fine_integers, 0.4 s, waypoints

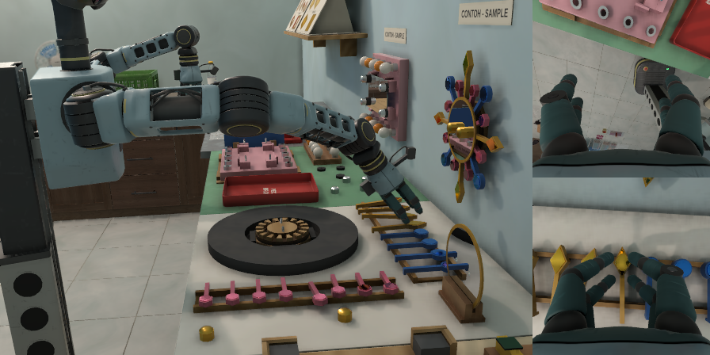R 720 -287 54, 56 -12 -82, -21 -98 0, 17, tips 19 -17 131, 19 17 131, -19 17 131, -19 -16 131. L 382 395 227, 0 0 -100, 0 -100 0, 112, tips 19 66 131, 19 -66 131, -19 -66 131, -19 66 131. Base. Camera 53 -1240 488, 31 90 -29, 94 -34 -4
72015,-28731,5419,29229,-3154,9157,1712,1857,-1669,13073,1857,1663,13087,-1857,1665,13116,-1857,-1628,13122,38245,39456,22673,31407,-18,-24,11170,1858,6609,13105,1857,-6612,13102,-1857,-6612,13102,-1857,6611,13102,0,0,0

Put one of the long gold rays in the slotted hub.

72036,-28776,3411,29220,-3147,9178,521,1857,-1015,13077,1857,943,13089,-1857,895,13122,-1857,-852,13128,38210,39399,22702,31413,-18,-10,11170,1858,6609,13105,1857,-6612,13102,-1857,-6612,13102,-1857,6611,13103,-3,4,2
